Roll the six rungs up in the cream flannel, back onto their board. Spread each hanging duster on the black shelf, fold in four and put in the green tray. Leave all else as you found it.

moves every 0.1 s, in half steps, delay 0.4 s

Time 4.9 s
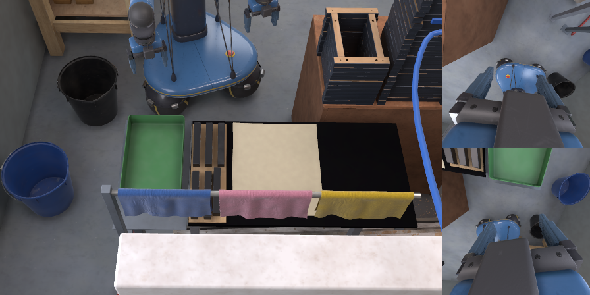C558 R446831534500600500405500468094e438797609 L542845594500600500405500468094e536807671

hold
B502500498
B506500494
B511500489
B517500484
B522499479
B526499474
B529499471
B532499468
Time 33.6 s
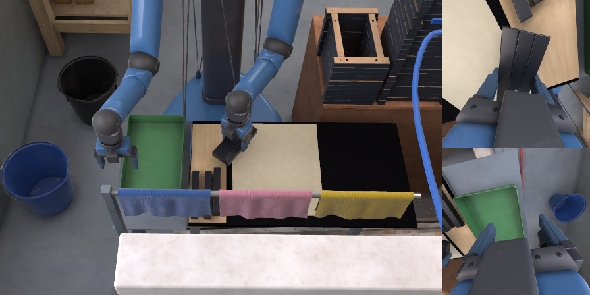C558 R426852452500600500400500501094e443819526 L519872485499600500422499563068e554829555

L555502492501534499500
L550502491499532499500
L545502493499530499500
L538502494500532500500
L533504494500532500500
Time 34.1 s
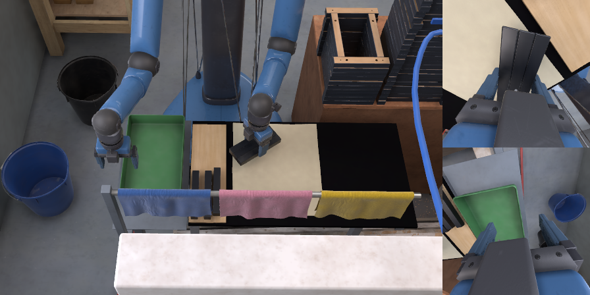C558 R426852452500600500400500501094e443819526 L536873483500600501446499584068e558830558

L530508494500534500500
L530512494500536500500
L526514495499534499500
L521516496499528499500
L516516499500520500500
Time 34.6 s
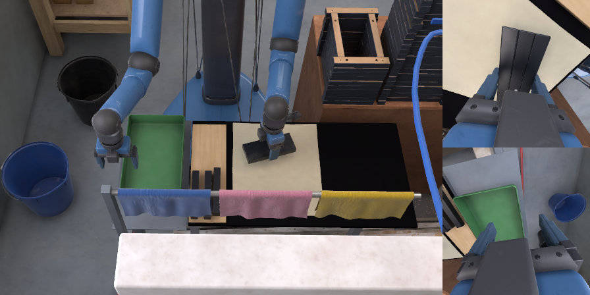C558 R426852452500600500400500501094e443819526 L547875481500600500474500597068e559830558

L508516500500512500500
L503516500
L500518500
L500516500
L500512500
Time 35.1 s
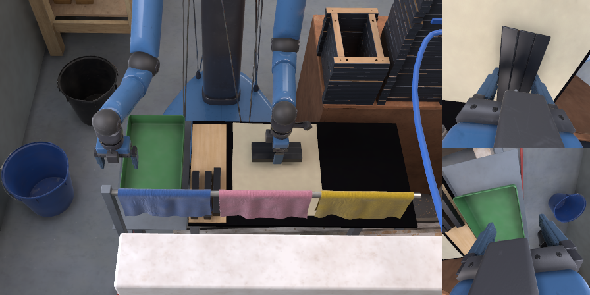C558 R426852452500600500400500501094e443819526 L553879480500600500500500600068e560830558

hold
hold
hold
hold
hold
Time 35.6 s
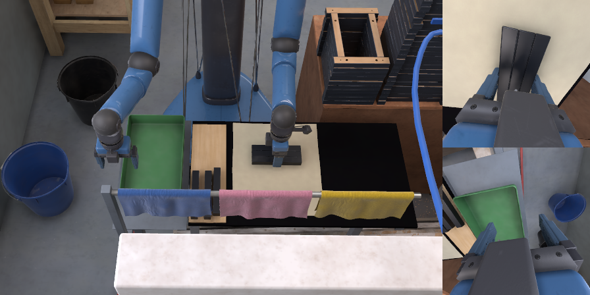C558 R426852452500600500400500501094e443819526 L553884479500600500501500600068e560830559

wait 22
L499498501500500500526
hold
hold
hold
hold
hold
hold
hold
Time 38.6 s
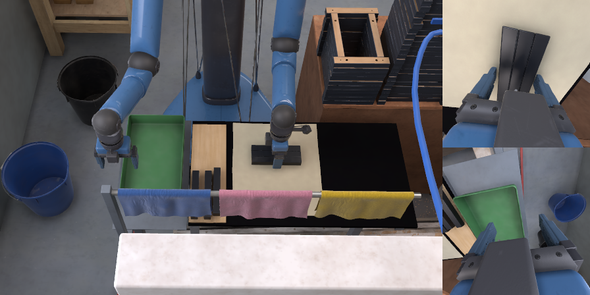C558 R426852452500600500400500501094e443819526 L553883480500600500501500600089e560830559

L500494500
L500484500500498500500
L500474500
L499468499500496500500
L497466497500494500500
L496468498500492500500
L493472496500488500500
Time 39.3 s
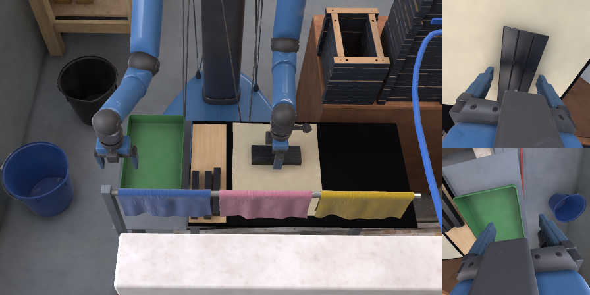C558 R426852452500600500400500501094e443819526 L553881480500600500501500600094e560830559

L486476491501482501500
L476480487501474501500
L468482484500466503500
L464488479500464503500
L462494478501466504500
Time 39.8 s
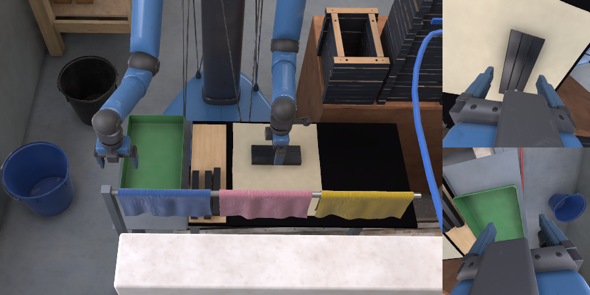C558 R426852452500600500400500501094e443819526 L552873479500600500492500600094e560830557

L455496473501466504500
L450498470501464504500
L444498465501464507500
L440498460501464507500
L438498457501464507500
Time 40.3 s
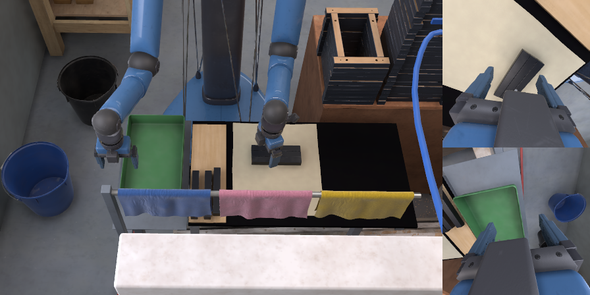C558 R426852452500600500400500501094e443819526 L542869473497600500461498592094e558828550

L438498457503464509500
L438498457504464507500
L436498459504466507500
L439498459503466509500
L443498460504466507500
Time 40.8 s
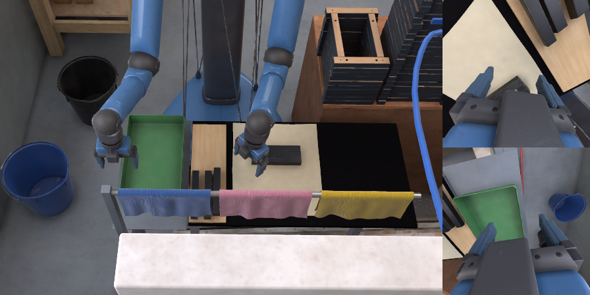C558 R426852452500600500400500501094e443819526 L526869463491600500432494573094e553825539

L447498465504468507500
L453498468504468507500
L461498473505470506500
L467498476504472504500
L472504482504472504500
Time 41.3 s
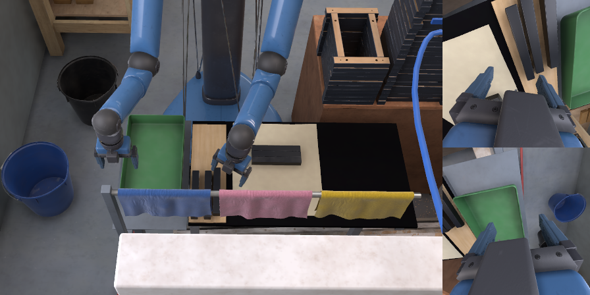C558 R426852452500600500400500501094e443819526 L509869451485599501413486547094e546819527

L475508485504472504500
L478510485504474504500
L481512488506476503500
L486512491504480502500
L492508494503488503500
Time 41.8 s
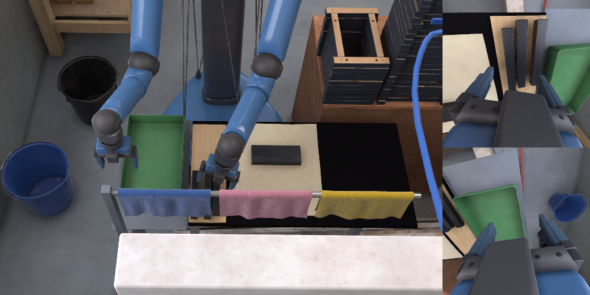C558 R426852452500600500400500501094e443819526 L499870445480598501404480520094e541813519

L497504497501494501500
hold
hold
L500506500
L500512500
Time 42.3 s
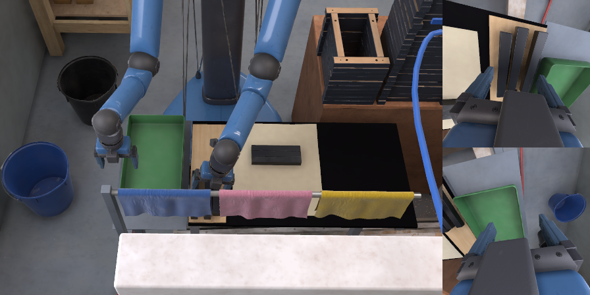C558 R426852452500600500400500501094e443819526 L495873442477597501403477502094e539810515

L500520500
L499524501
L499522501
L497516500
L494508500
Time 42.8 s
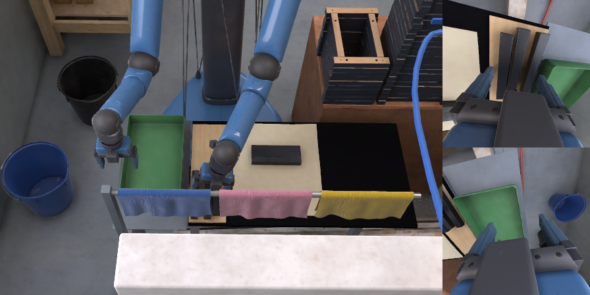C558 R426852452500600500400500501094e443819526 L495875442478597501403478501094e539809515

L492504500
L490500501
L487500501
L489500500
L492502500500500497500
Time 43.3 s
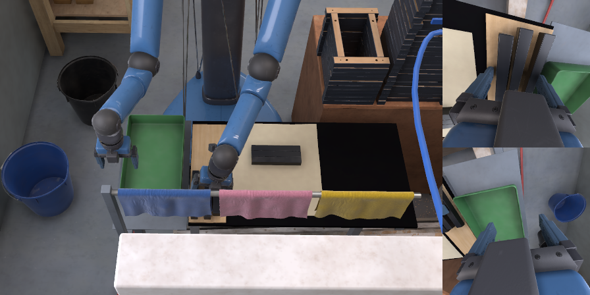C558 R426852452500600500400500501094e443819526 L494879442478597501403478501094e538808514

L494506500499500490500
L496508501499500482500
L499510501499500479500
L500508500499500479500
L501508501501500480500
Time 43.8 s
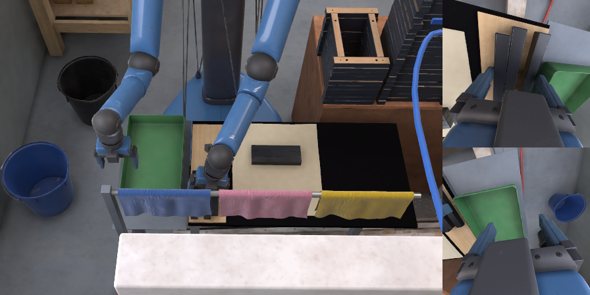C558 R426852452500600500400500501094e443819526 L492880442480598501402480501094e536807513

L500506500500500486500
hold
hold
hold
L501498501500500500460
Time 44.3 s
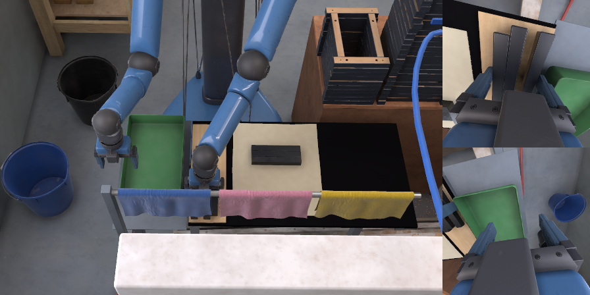C558 R426852452500600500400500501094e443819526 L491883442498600500400498501094e529800509

L501500501500500500460
L500500500500500500460
hold
hold
L499500501500500500467
hold
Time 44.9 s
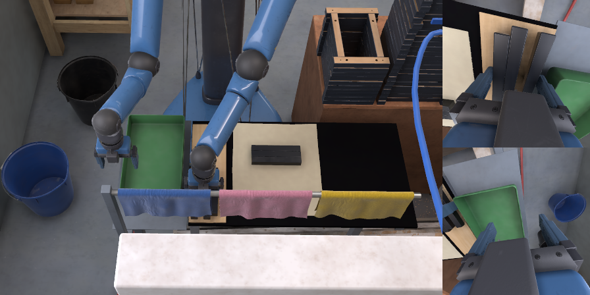C558 R426852452500600500400500501094e443819526 L492883442500600500400500501094e528799508

hold
hold
L501500501
hold
hold
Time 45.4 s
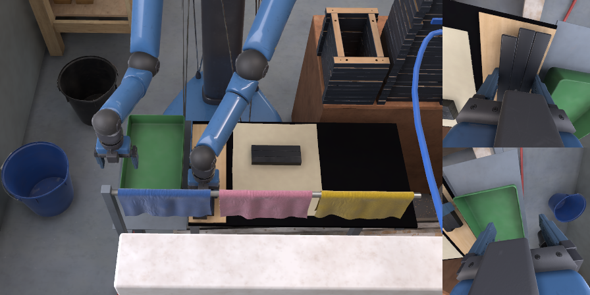C558 R426852452500600500400500501094e443819526 L491883442500600500400500501068e528799508

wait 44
L500494500500502500500
L501486501
L504474502500504500500
L506468503500506500500
L506468503500506500500
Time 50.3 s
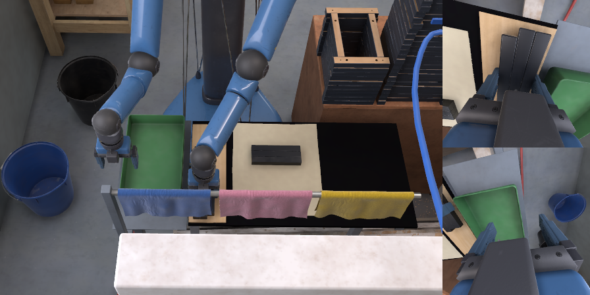C558 R426852452500600500400500501094e443819526 L492883442500600500400500501067e528799508

L507468504500508500500
L515472507500514500500
L522476509500520500500
L532480514500528500500
L539482518500534500500
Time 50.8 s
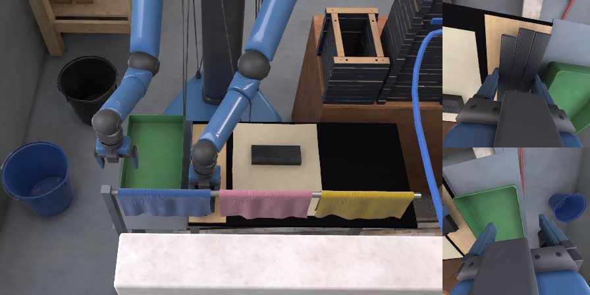C558 R426852452500600500400500501094e443819526 L492877442500600500400500505067e530803511

L545488524501536499500
L549494525501536499500
L556496530500534500500
L561496536500534500500
L568498540500534500500
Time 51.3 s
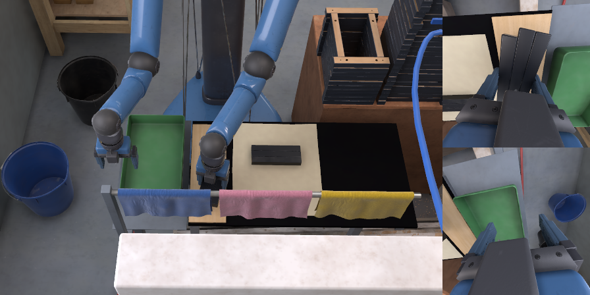C558 R426852452500600500400500501094e443819526 L500870446499600500404499527067e535810517

L571498543500534500500
L572498544500534497500
L572498544500534497500
L570498544500534500500
L565498543500534500500
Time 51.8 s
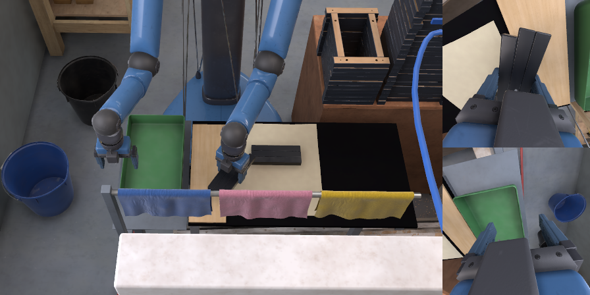C558 R426852452500600500400500501094e443819526 L516869454499600500418499558067e545819528

L560498540501532499500
L553498535501532499500
L544500530500532500500
L535500525500530500500
L529502522501530499500
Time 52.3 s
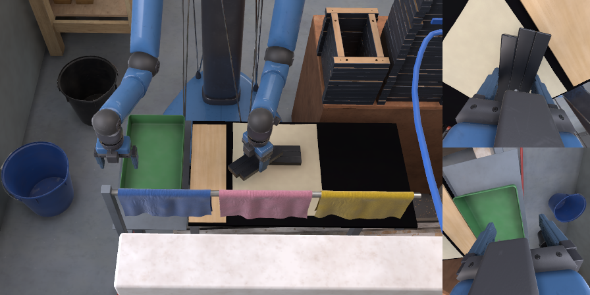C558 R426852452500600500400500501094e443819526 L535869467500600500442500581067e554826543

L526504519500532500500
L524506519500534500500
L522508518499532499500
L519510515499528499500
L517510512500524500500
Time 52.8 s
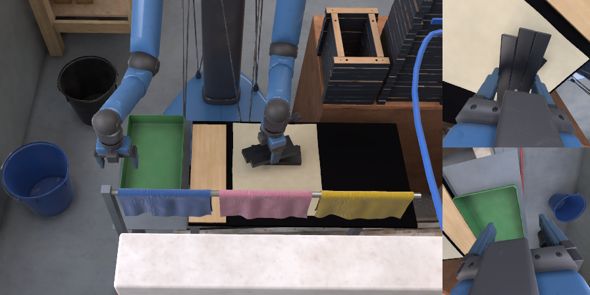C558 R426852452500600500400500501094e443819526 L547869474500600500468500595067e558829551

L511512509500516500500
L505514506500510500500
L503516503
L501520501
L500518500
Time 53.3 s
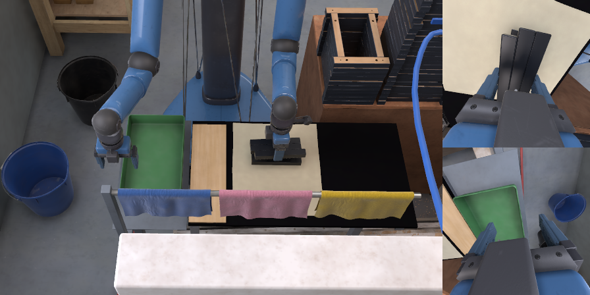C558 R426852452500600500400500501094e443819526 L553872479500600500497500600067e560829557

L500514500
L499508501
hold
hold
L500498500
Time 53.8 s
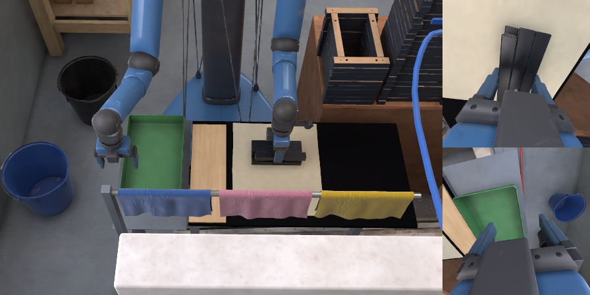C558 R426852452500600500400500501094e443819526 L553877480500600500501500600067e560830558

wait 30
L500500500
L500502500
hold
hold
hold
hold
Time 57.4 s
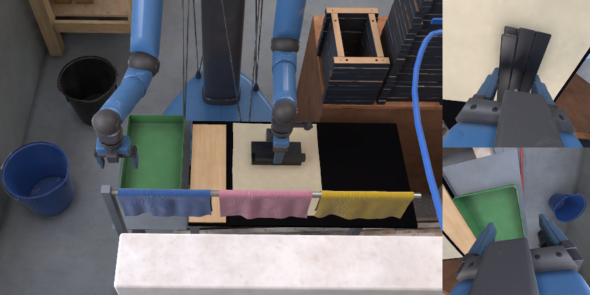C558 R426852452500600500400500501094e443819526 L553878480500600500501500600067e560830559

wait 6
L500496500500500500512
hold
L500498500
hold
hold
hold
hold
hold
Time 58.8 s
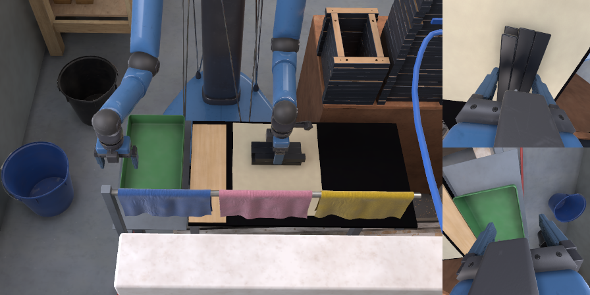C558 R426852452500600500400500501094e443819526 L553878480500600500501500600079e560830559

R504502504500496500500 L501492501
R510504507500492500495 L501484501
R519506512500488500500 L500474500
R526508516500484500492 L500468500
R531512521500480500500 L503466500
R536514524500478500500 L503468500500500500497
R540514525500478500497 L504478502
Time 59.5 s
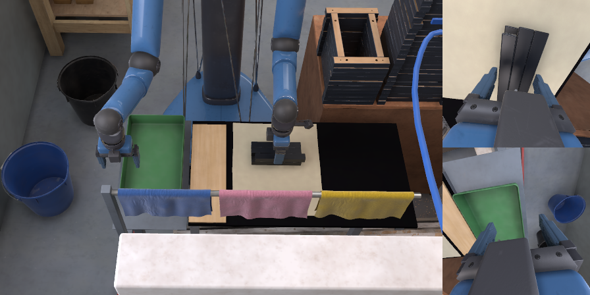C558 R427853453500600500400500497094e443819527 L553876480500600500501500600079e560830559

R546514528500478500492 L506488503500500500492
R556514533500476500500 L512494510
R565514540500472500494 L519498520500500500493
R576516549500470500500 L526498530
R583516553500470500495 L533498538501500499494
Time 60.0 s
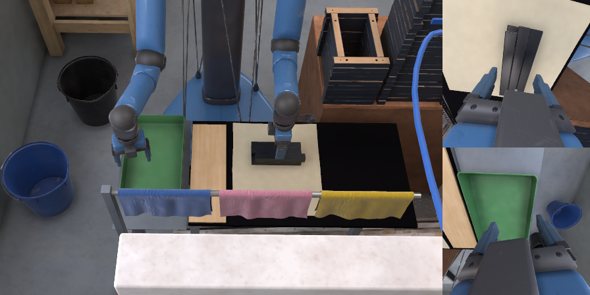C558 R437857459500600500403500477078e448823534 L554868480500600500501500600078e560830557

R589514556501468499500 L536498541
R592514556501468499495 L536500541500500500494
R590516555501468499500 L534500539
R588518552501468499496 L529500536500500500496
R582518546500470497500 L523500530
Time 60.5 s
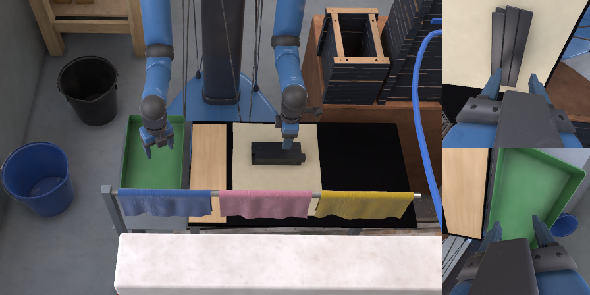C558 R457861472499600500413499452067e454827546 L561867487500600500501500600059e561830563

R577516540500470497496 L519500526
R578516539500470500500 L515504524
R580516540500470500497 L514506523501500499495
R580516540501470499500 L514510520
R581516539501468499496 L514512520
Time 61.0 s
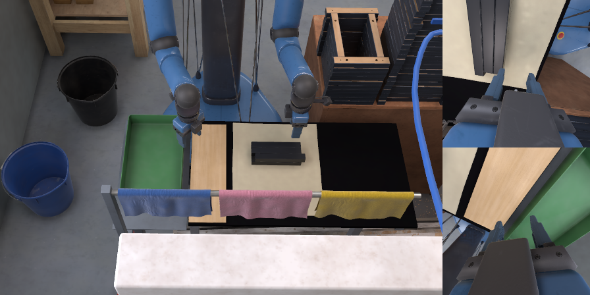C558 R481866486500600500431500428054e457829558 L569868497500600500501500600049e561830573

R581516539501468499500 L512514522
R580516538500470497496 L512516522500500500496
R574516535500472497500 L512516519
R570516533500472500497 L509516516
R564516530500474500500 L508518514
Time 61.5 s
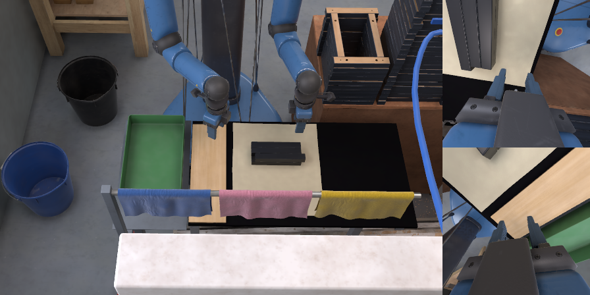C558 R501870496499600500453500412047e459830561 L572870502500600500501500600044e559830579

R557516526501476499496 L507518513500500500496
R546516520501480499500 L505518511
R536514515500482497500 L504518510
R525514512499486499500 L503516506
R515516507500490500500 L501514501
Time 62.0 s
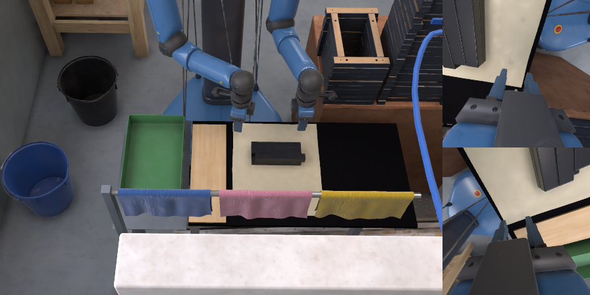C558 R523875506499600500481500402036e464829559 L576875508500600500501500600036e557829584

R508520503500492500500 L500516500
R507518499500492500497 L500516500
R504516502500494500497 L500512500
R503510500 L500510500
R500506500500498500497
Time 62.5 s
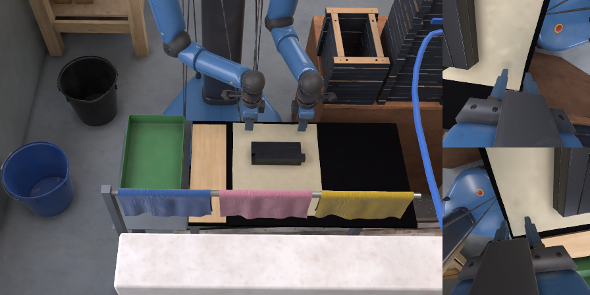C558 R531879510500600500495500400036e468828558 L576880509500600500501500600036e556829586

hold
hold
hold
hold
hold
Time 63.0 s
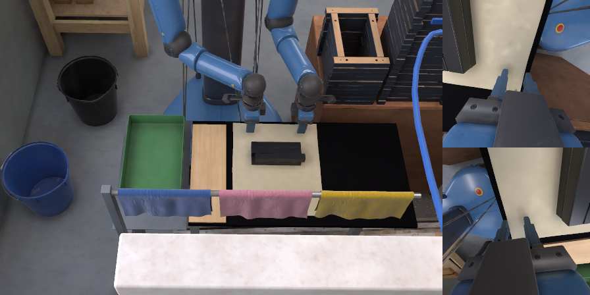C558 R531883510500600500499500400033e468828558 L577882509500600500501500600036e556828586

R500500500 L500502500
R500502500
R500506500 L499504499
R500506500 L499508499
R500508500 L501508499
R500508500 L501508499
R500506500
L499502499
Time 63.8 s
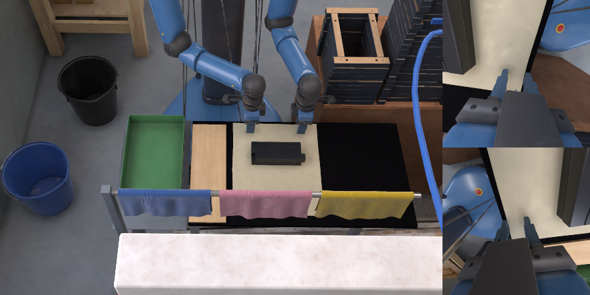C558 R531884510500600500499500400033e468828558 L576883509500600500501500600036e556828586

R500504500 L500502500500500500497
L500502500
hold
hold
hold
hold
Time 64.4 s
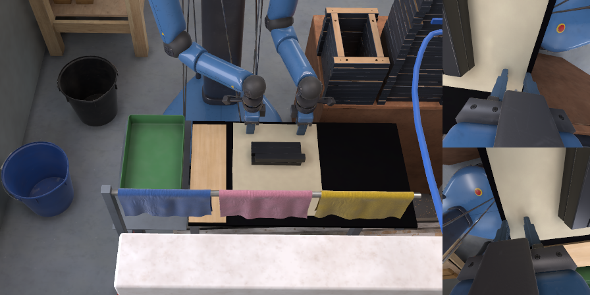C558 R531885510500600500499500400033e468828558 L576885509500600500501500600036e557829586

R500504500500500500494 L500502500500500500494
R500504497
R500504497500500500494 L501502499
hold
hold
hold
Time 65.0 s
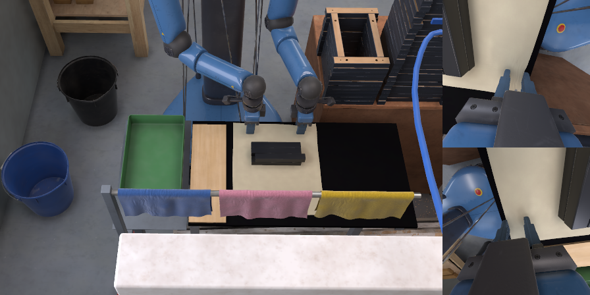C558 R531885510500600500499500400033e468828558 L576885509500600500501500600027e557829586

R499504499500500500494 L499502499500500500494
R500504497 L499502496
R499504496500500500494 L500502494500500500490
R499504493 L502502493
R499504493500500500495 L500502492500500500490
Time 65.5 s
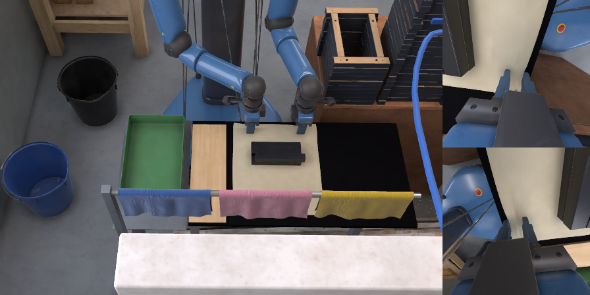C558 R532885509500600500499500400022e468828558 L576885509500600500501500600027e557829586

R499504493 L499502493
R499504493500500500496 L500502494500500500497
R499504493 L500502494
R499504496500500500495 L500502494500500500495
R499504496
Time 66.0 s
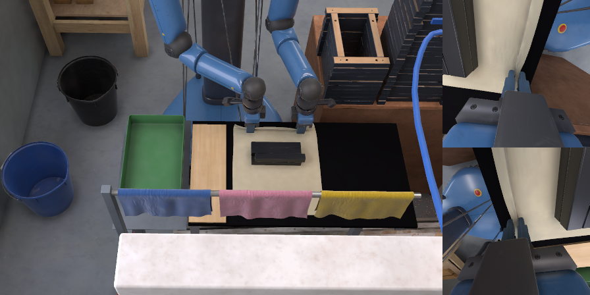C558 R532885508500600500499500400011e469828557 L576885507500600500501500600010e557829584

L500502497
hold
hold
hold
hold
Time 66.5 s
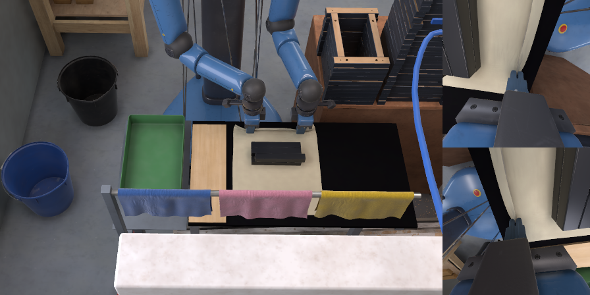C558 R531885506500600500499500400002e469828556 L576885506500600500501500600002e557829583

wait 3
R499498499 L501498499
R499492499 L500492497
R499484496 L500482494
R500476494 L500474494
R500472492 L500472494
R500474492 L500474494
R499476490 L500476492
R499474487 L499476487
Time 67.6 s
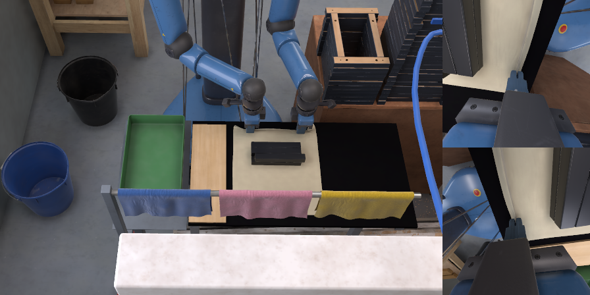C558 R531883506500600500499500400002e469828556 L576883505500600500501500600002e558829582

R500474483 L499476484
R500476483 L499476482
R501478480 L501478480
R501480477 L501480477
R501484477 L499482479
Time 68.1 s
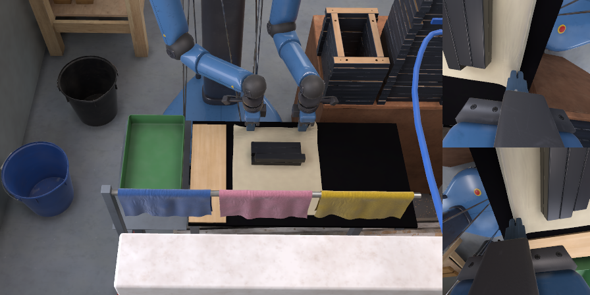C558 R531876503501600500499500400002e471827554 L576876503500600500501500600002e558830579

R498486477 L499484476
R499488476 L499488476
R499490476 L501490475
R501492475499500501500 L501492475
R499494473 L498494474
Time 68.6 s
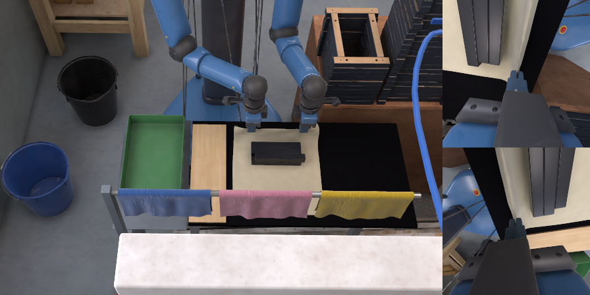C558 R531870498500600500499500400002e474826551 L576870498500600500501500600002e560830573

R499498476 L499498476
R499502476 L499502476
R501506477 L501506477
R501508480 L501508480
R499510482 L500510483
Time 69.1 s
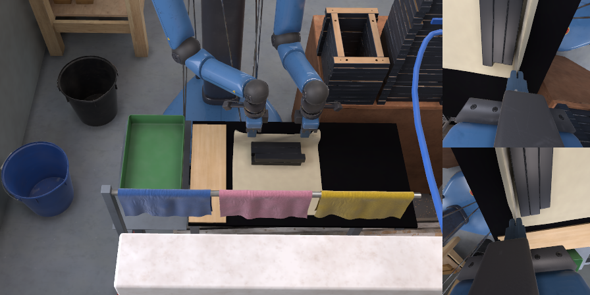C558 R531868490500600500499500400002e476824546 L576867490500600500501500600002e562830565

R499512484 L499512484
R500512489 L499512487
R500508492 L500508492
L500504497
hold
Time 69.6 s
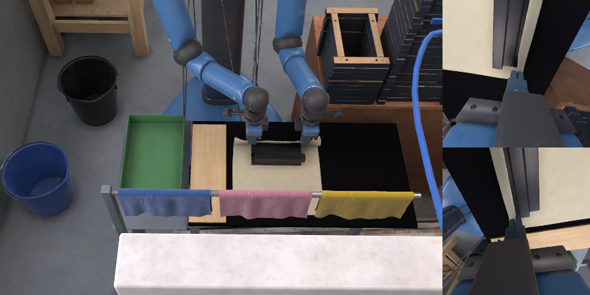C558 R531869484500600500499500400002e478823543 L576869484500600500501500600002e562830560

R500500500 L500500500
hold
hold
hold
R503500500500500500510 L497500500500500500510
